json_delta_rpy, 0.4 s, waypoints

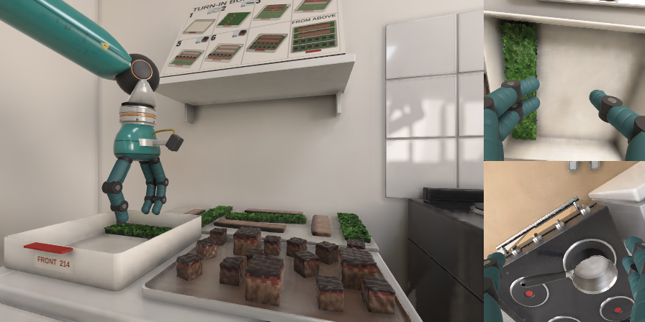R 389 -205 1169, 0 0 -100, 0 100 0, 126, tips 0 -75 146, 12 74 147, -12 74 147. L 322 491 921, 0 0 -100, -87 -50 0, 54, tips 0 36 145, 12 -35 146, -12 -35 146. Base. Head 46 0. Camera 161 65 1006, 70 72 0, 72 -70 0

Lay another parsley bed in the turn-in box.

{"right": {"position": {"x": 0.2, "y": 0.0, "z": -0.1}}, "left": {"position": {"x": 148.3, "y": -53.5, "z": -7.7}, "rotation": {"roll": -0.3, "pitch": -0.2, "yaw": 5.0}, "grip": 0.44, "thumb": {"thumb_x": 0.0, "thumb_y": 0.4, "thumb_z": -0.3}, "index": {"index_x": 0.0, "index_y": -0.4, "index_z": 0.0}, "middle": {"middle_x": 0.0, "middle_y": -0.4, "middle_z": 0.0}}, "base": {"forward": 0.0, "left": 0.1, "turn_left": 0.0}, "head": {"pan": 0.0, "tilt": 0.1}}
